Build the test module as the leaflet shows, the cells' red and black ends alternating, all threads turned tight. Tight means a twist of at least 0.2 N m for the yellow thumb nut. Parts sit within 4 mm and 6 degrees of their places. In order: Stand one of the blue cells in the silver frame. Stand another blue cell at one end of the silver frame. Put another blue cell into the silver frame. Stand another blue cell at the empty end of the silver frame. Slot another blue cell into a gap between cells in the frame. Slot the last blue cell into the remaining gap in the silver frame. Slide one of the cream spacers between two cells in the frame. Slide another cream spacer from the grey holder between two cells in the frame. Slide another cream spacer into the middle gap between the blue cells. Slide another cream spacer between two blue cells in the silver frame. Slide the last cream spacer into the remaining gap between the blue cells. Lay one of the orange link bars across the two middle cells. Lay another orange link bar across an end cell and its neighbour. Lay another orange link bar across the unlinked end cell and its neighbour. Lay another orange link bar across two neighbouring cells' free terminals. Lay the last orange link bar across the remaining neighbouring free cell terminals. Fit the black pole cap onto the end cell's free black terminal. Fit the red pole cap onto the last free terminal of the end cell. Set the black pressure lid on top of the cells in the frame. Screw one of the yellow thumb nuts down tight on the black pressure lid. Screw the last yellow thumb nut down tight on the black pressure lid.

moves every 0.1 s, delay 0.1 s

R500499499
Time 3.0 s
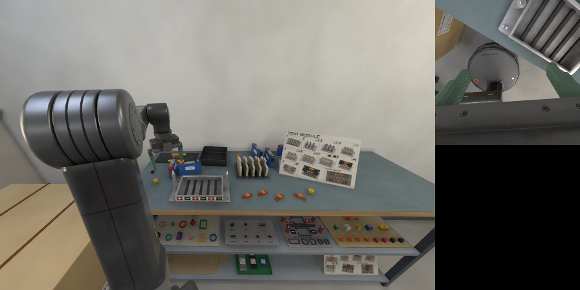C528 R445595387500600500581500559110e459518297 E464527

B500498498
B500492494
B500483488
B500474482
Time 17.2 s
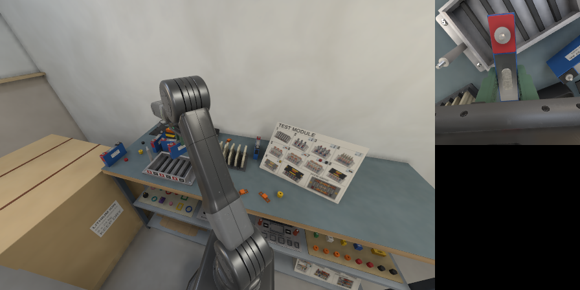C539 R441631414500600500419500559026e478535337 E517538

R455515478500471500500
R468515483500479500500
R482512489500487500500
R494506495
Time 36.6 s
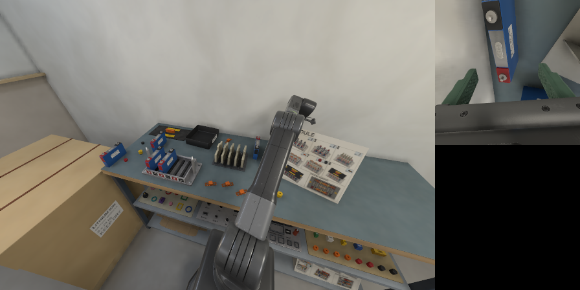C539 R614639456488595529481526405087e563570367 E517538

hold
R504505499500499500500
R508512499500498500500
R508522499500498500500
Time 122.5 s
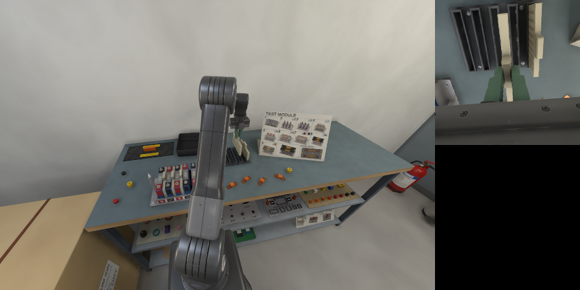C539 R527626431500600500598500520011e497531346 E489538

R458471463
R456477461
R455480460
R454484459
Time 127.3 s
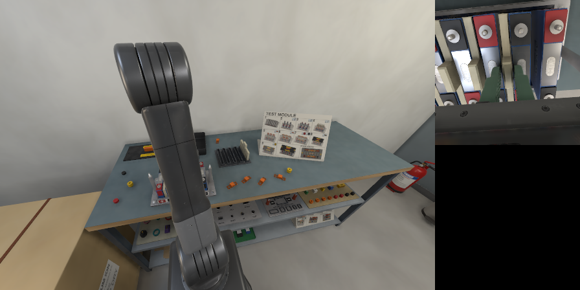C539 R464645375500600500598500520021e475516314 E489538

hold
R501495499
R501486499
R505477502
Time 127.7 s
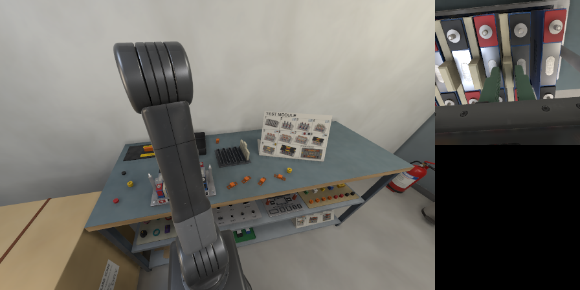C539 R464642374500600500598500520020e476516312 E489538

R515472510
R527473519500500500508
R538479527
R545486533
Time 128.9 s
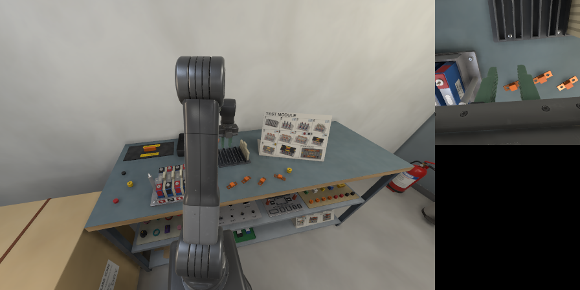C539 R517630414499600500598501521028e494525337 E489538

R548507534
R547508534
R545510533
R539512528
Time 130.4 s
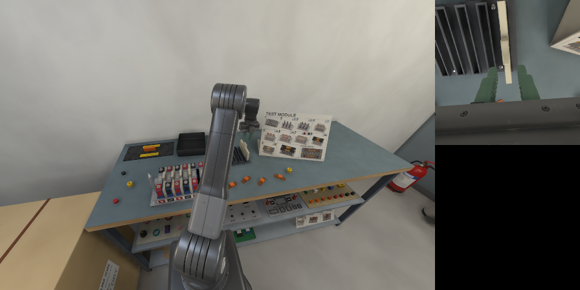C539 R546638435500600500598500520028e509543358 E489538

hold
R498504503
R496510507
R496518509
R497522508
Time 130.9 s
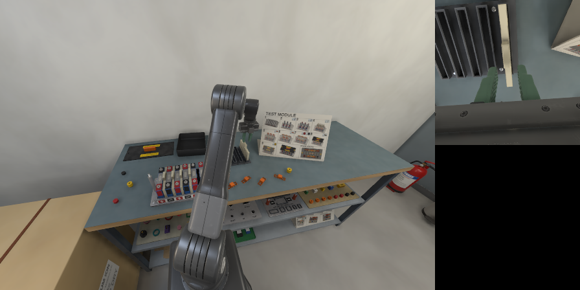C539 R545641438500600500598500520028e509546361 E489538

R498519504
R498514500
hold
R499501499
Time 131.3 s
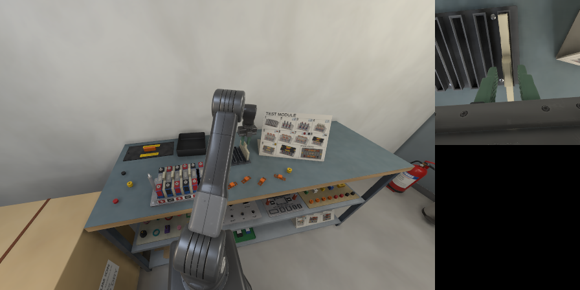C539 R544649439500600500598500520028e509549364 E489538

hold
R499500499500500500480
hold
hold
hold
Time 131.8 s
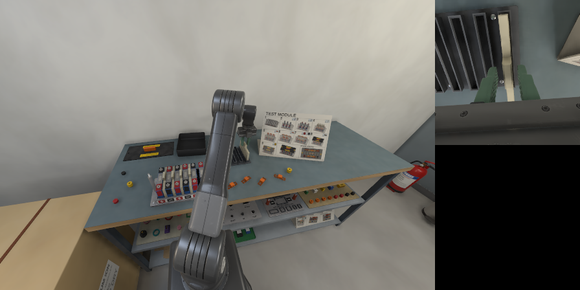C539 R544649440500600500598500520023e509549364 E489538

hold
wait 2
R500499499500500500496
hold
hold
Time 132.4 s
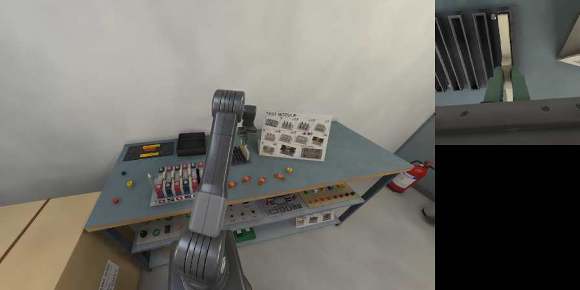C539 R545649440500600500598500520011e509549364 E489538

R499499498
R499492498
R499481499
R495470495
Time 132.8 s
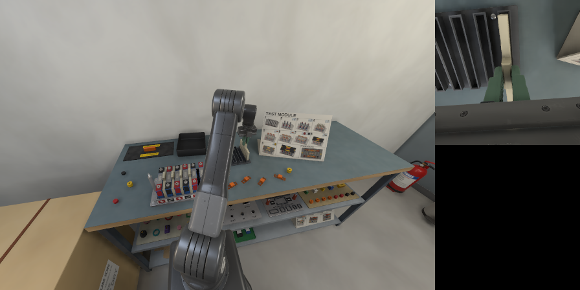C539 R545646439500600500598500520011e509548363 E489538

R487463488
R476462479
R466463470
R460466464
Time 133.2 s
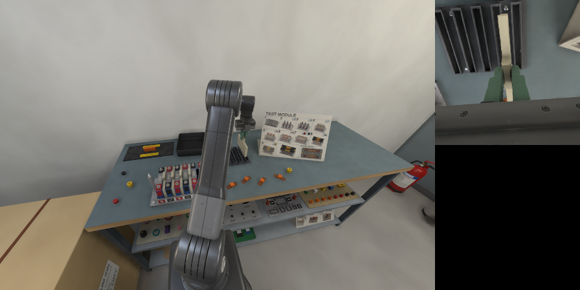C539 R535630431500600500598500520011e503536351 E489538

R458469462
R457472462
R456474461
R455476460
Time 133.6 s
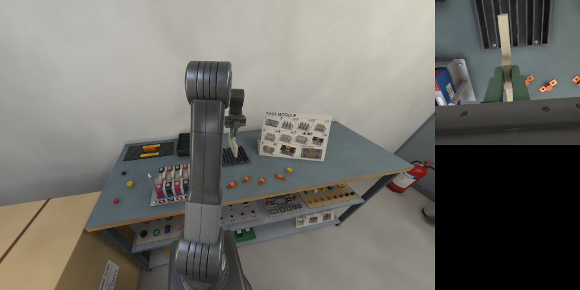C539 R517618415500600500598500520011e493523333 E489538

R454478459
R454481459
R453484459
R453488458
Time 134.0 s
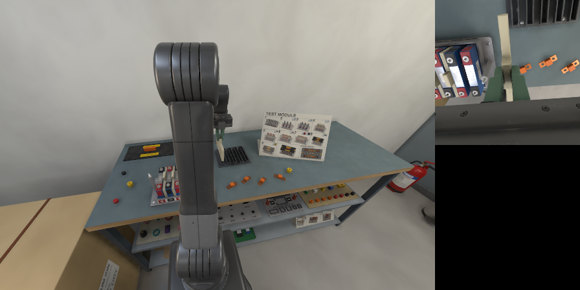C539 R498610398500600500598500520011e487515313 E489538

R453492458
R455501460
R459513464
R470522474
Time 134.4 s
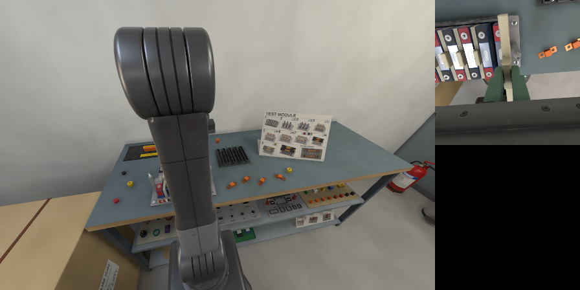C539 R479610381500600500598500520011e486512298 E489538

R484525486
R494520494
R498509498
hold
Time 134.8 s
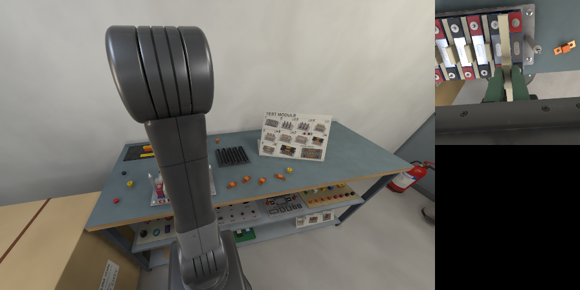C539 R474618377500600500598500520011e485512298 E489538

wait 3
R501500500
R501501501
hold
hold
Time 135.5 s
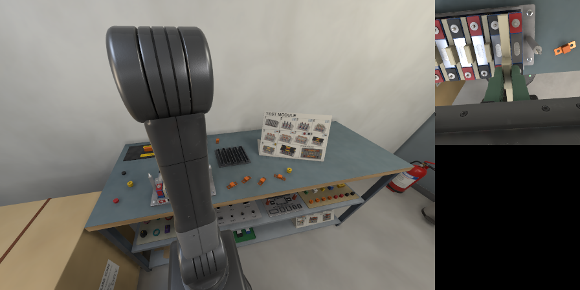C539 R474619377500600500598500520011e485512299 E489538

hold
R501507499
R501516498
R500518499
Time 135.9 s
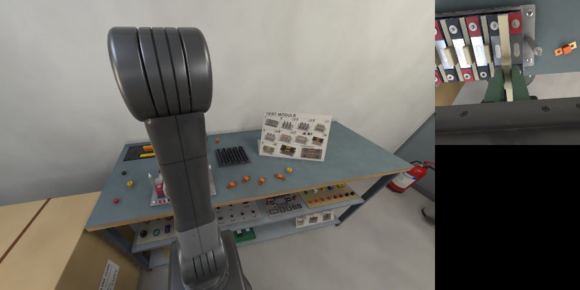C539 R475622377500600500598500520011e484512300 E489538

R500518500
R500524499
R500529499
R500528500
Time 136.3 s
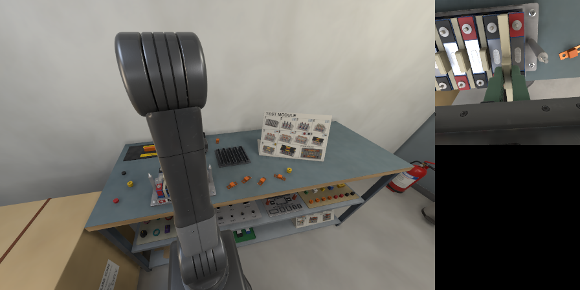C539 R475632377500600500598500520011e482514307 E489538

R500523500
R500518499
R500515499
R500514499
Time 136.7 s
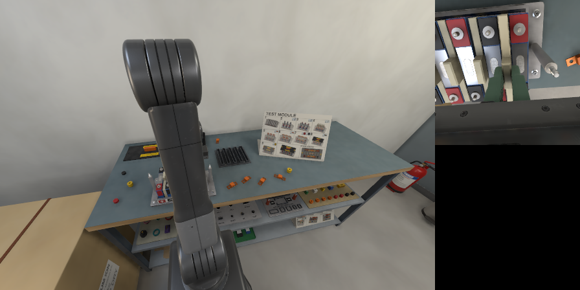C539 R474641377500600500598500520011e479515313 E489538

R501513499
R501507499
R500502499500500500504
hold
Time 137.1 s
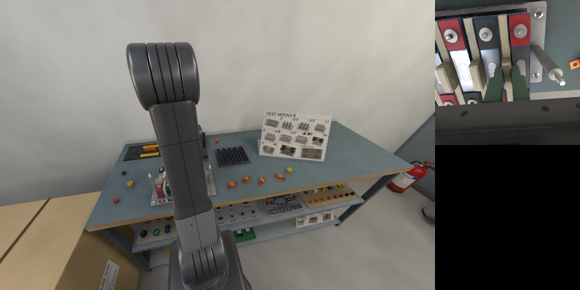C539 R475645377500600500598500521011e478516316 E489538

hold
hold
hold
hold
R500500500
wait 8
R500500499500500500510
R500500499500500500509
hold
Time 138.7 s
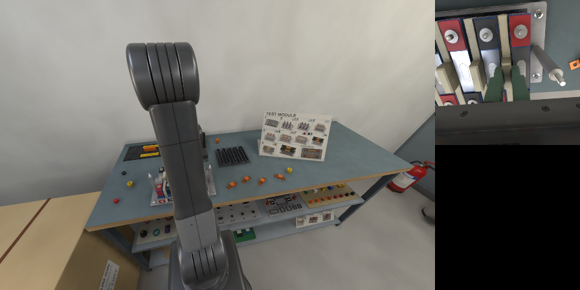C539 R474644377500600500598500520012e478516316 E489538

hold
hold
hold
R500494500
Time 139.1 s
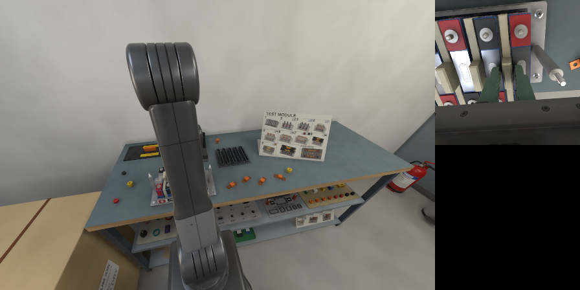C539 R474645377500600500598500521020e478516316 E489538

R501484499
R504471499500502500500
R509459500500504500500
R519460502500509500524
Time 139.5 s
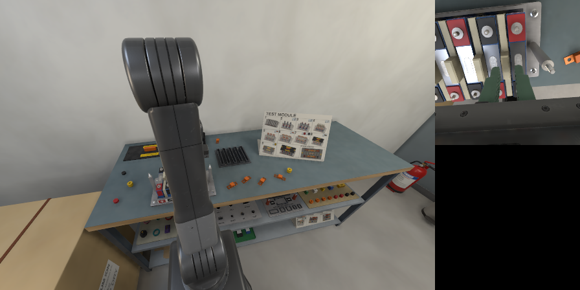C539 R476633377500600500598500518020e482514307 E489538

R532471503500515500500
R544487505500520500500
R552503507500524500500
R555516507500525500500
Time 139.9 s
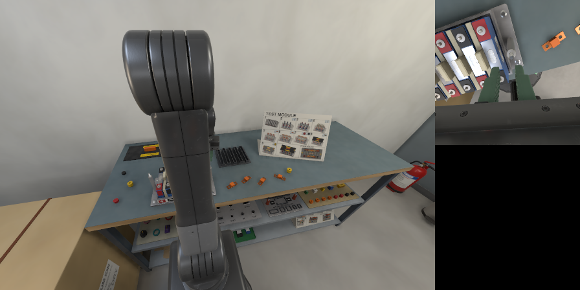C539 R494626380499600500599501489043e487513305 E489538

R554524507500525499500
R552529507500524499500
R550533506500524499500
R549536506500523499500
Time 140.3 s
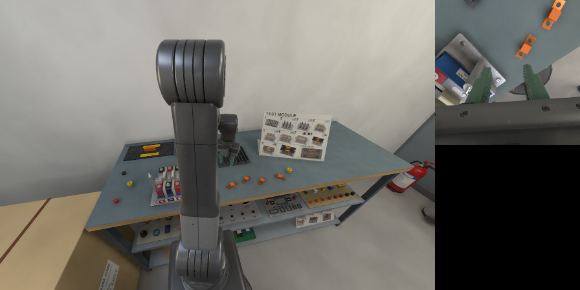C539 R516638383499600500589501454044e493517319 E489538

R547537506500522499500
R544538505500521500500
R541540505500519500500
R533536504500515499500
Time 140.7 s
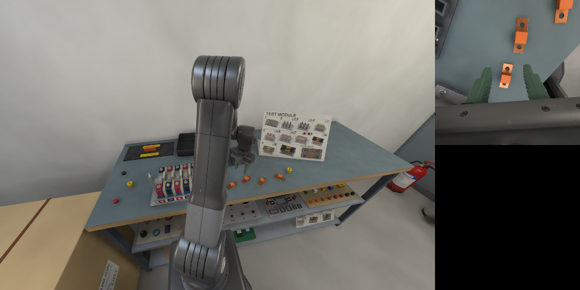C539 R536654385499600500570501429044e504525335 E489538

R522528502500510499500
R511517500501506499500
R503507499
hold
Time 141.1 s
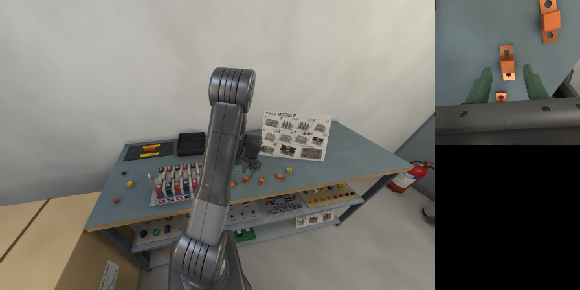C539 R542663386500600500562500422044e509530342 E489538

hold
hold
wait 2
R498499499
hold
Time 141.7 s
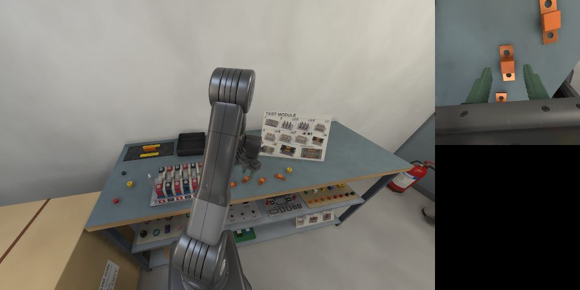C539 R542663386500600500562500422044e509530342 E489538

hold
hold
R499507498
R499515497
R499518498
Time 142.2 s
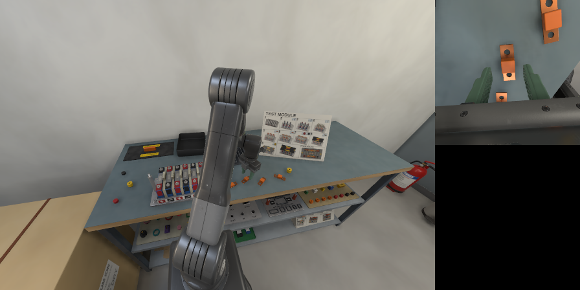C539 R542665386500600500562500422044e510531344 E489538

R499516499
R499509499
R499503499
hold
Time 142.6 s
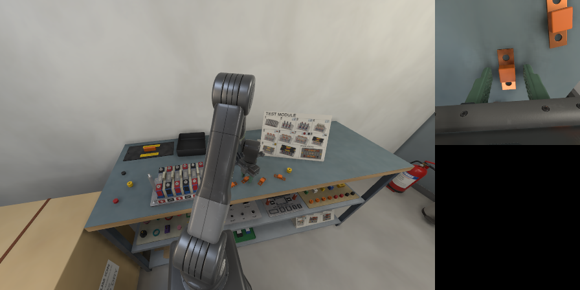C539 R541671386500600500562500422044e511534347 E489538

R499499499500500500471
hold
hold
hold
hold
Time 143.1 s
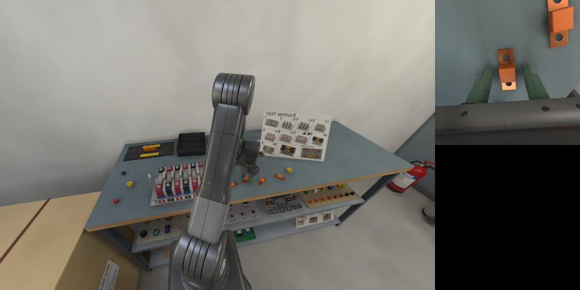C539 R541671386500600500562500422026e511534347 E489538

hold
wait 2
R500487499
R499473499
R494458499
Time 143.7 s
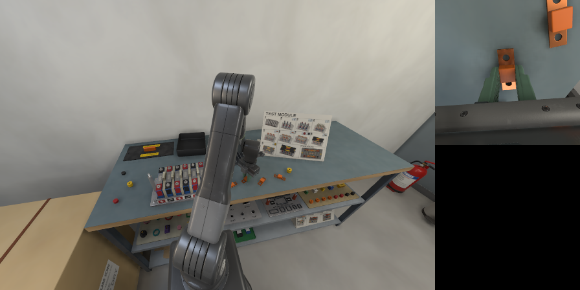C539 R541667386500600500562500422021e509531343 E489538

R487449499500501500500
R476447499500503500500
R464451499500505500500
R455459499500506500500
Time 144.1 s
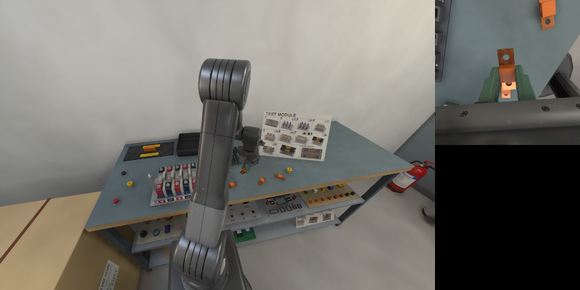C539 R534646386500600500560500420021e500520327 E489538

R449466499500507500500
R445472500500508501500
R442477500499508501500
R440483499499508501500
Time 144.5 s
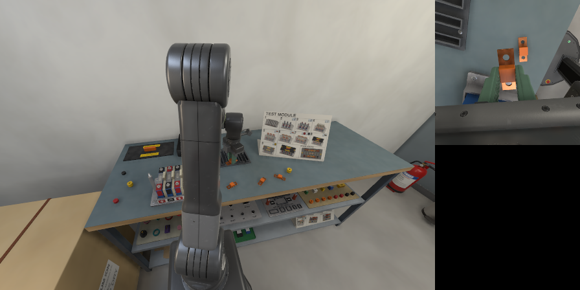C539 R512632386500600500551500414021e490515315 E489538

R439487500500508501500
R439491500500508501500
R438494500500509501500
R438498500500509501500
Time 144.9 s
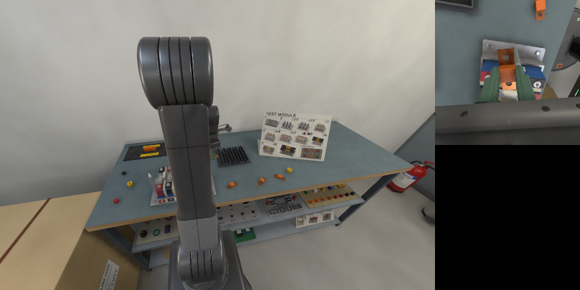C539 R486627386500600500540500408021e483514310 E489538

R438501500500508501500
R440506500500508501500
R445511500500508501500
R460516500500506501500
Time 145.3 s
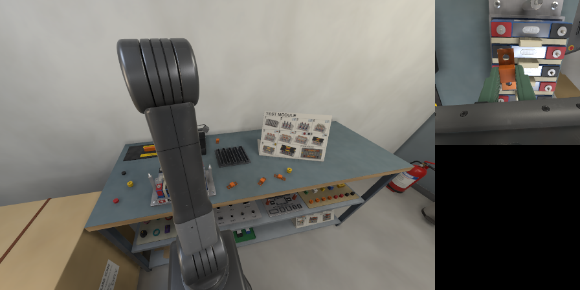C539 R460628386500600500528500404021e475516313 E489538

R476517501
R490511500500501500500
hold
hold
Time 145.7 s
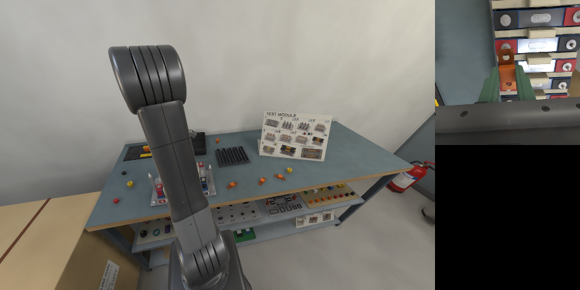C539 R451633386500600500524500403021e472517316 E489538

hold
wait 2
R501500500
R502500500
hold
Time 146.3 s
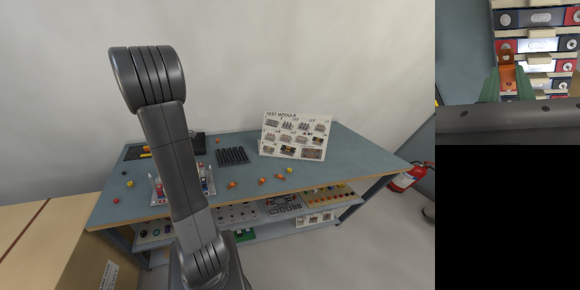C539 R451633386500600500524500403021e472517316 E489538

hold
hold
R501507499
R501514499
R501516500
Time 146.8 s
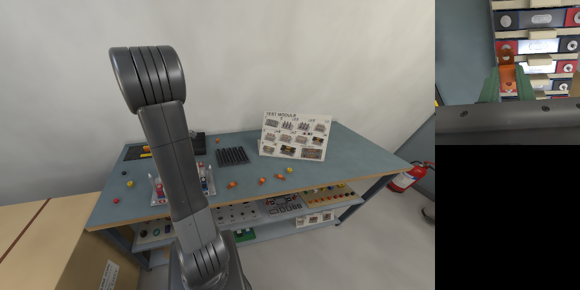C539 R451636386500600500524500403021e471518318 E489538

R501514499500501500500
R500512499
R500508499
R500506499
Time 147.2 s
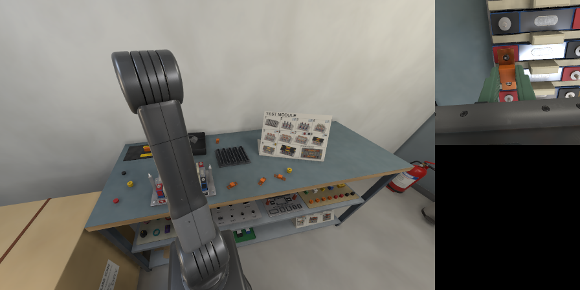C539 R451642386500600500523499403021e469520321 E489538

R501506499
R501504499
hold
hold
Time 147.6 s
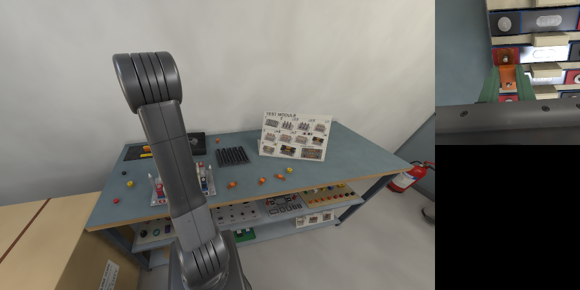C539 R451643386500600500523500403021e468520322 E489538

R501499499
hold
hold
R500500500
R500500500500500500510
R500500499500500500509
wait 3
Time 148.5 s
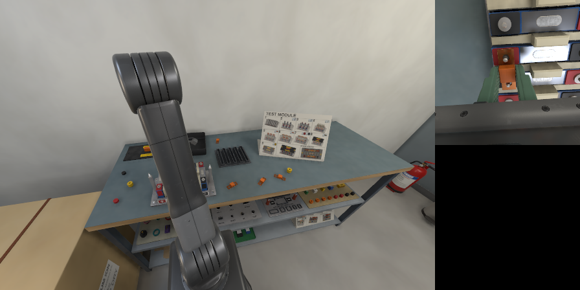C539 R451644386500600500523499403030e468520322 E489538

hold
R501495500
R501484499
R507475499501497501500
R520472499501490501500
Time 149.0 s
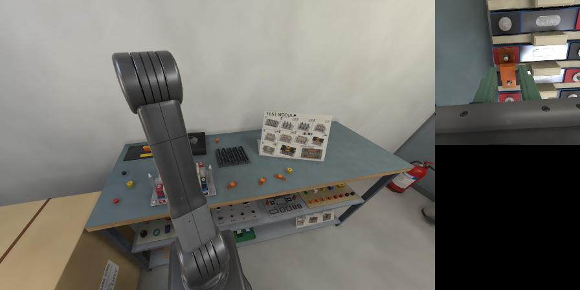C539 R451639386500600500524500403030e471518318 E489538

R536474500500483500514
R550482501500476499500
R558491501500472499500
R562499501500470500500
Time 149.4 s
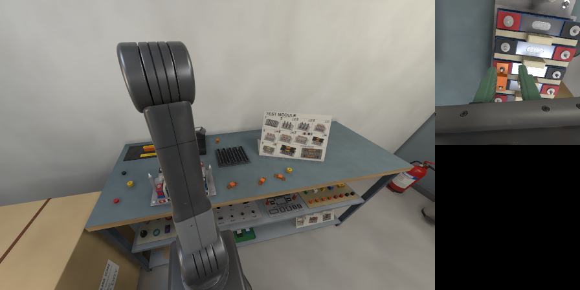C539 R468630387500600500551500414032e480515313 E489538

R562504501500470500500
R562507501500470499500
R562509501500470499500
R562511501500470499500
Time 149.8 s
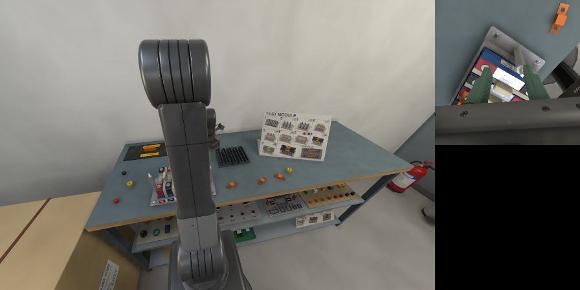C539 R495632387499600500583501445044e487516316 E489538

R562512501500470499500
R561513501500470499500
R560514502501470499500
R560516501501470499500
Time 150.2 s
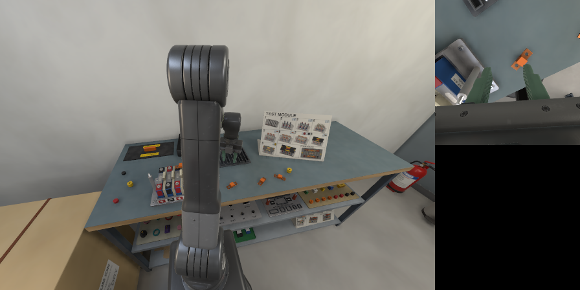C539 R521637388499600500599501486044e497519324 E489538

R561517501500471498500
R560517501500471498500
R559518502500471499500
R559519501500471499500
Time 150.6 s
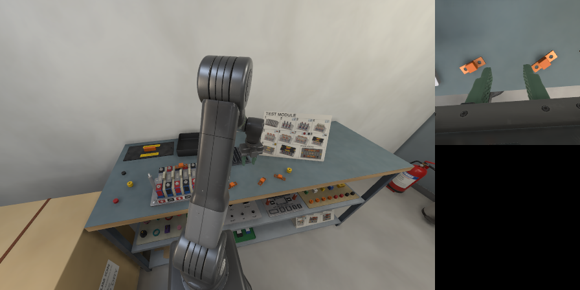C539 R547644389499600500595501530044e510525333 E489538

R559520501500471499500
R558520501500471499500
R557521501500472499500
R555523501501473499500
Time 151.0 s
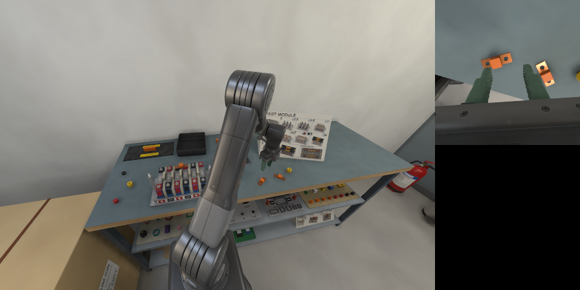C539 R573653390499600500574501568044e526535341 E489538

R548522501501476499500
R534519500500483499500
R519514500500490499500
R507507500500495499500
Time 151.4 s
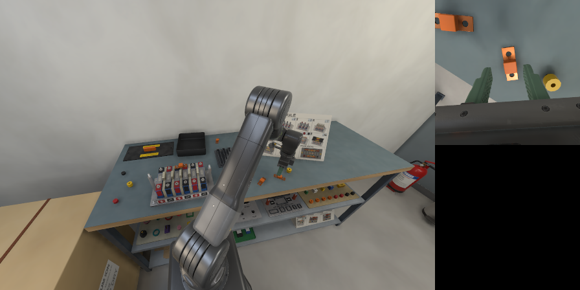C539 R591662391499600500550501587044e536544346 E489538

R501501499
hold
hold
hold
